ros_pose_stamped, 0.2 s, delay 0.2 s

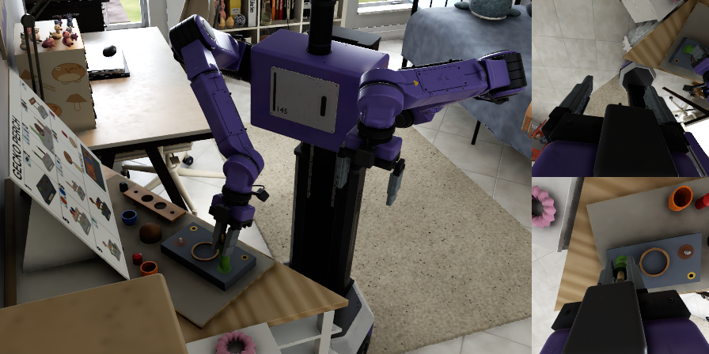R 552 6 112, 33 -6 -94, -13 -99 1, 24. L 492 310 366, -3 0 -100, -1 -100 0, 94. Base. Camera 1390 582 1006, -72 -40 -56, -51 86 3
right_pose: {position: {x: 0.5521, y: 0.0065, z: 0.1123}, orientation: {x: 0.983, y: -0.065, z: 0.171, w: 0.019}}
right_gripper: {position: 0.0240}
left_pose: {position: {x: 0.4916, y: 0.3104, z: 0.3664}, orientation: {x: 1.000, y: -0.005, z: -0.013, w: 0.000}}
left_gripper: {position: 0.0940}
base: {forward: 0.0000, left: 0.0000, turn_left: 0.000}

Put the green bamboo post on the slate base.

right_pose: {position: {x: 0.5516, y: 0.0064, z: 0.1045}, orientation: {x: 0.983, y: -0.065, z: 0.172, w: 0.019}}
right_gripper: {position: 0.0000}
left_pose: {position: {x: 0.4915, y: 0.3102, z: 0.3663}, orientation: {x: 1.000, y: -0.005, z: -0.013, w: 0.000}}
base: {forward: -0.0002, left: 0.0000, turn_left: 0.000}
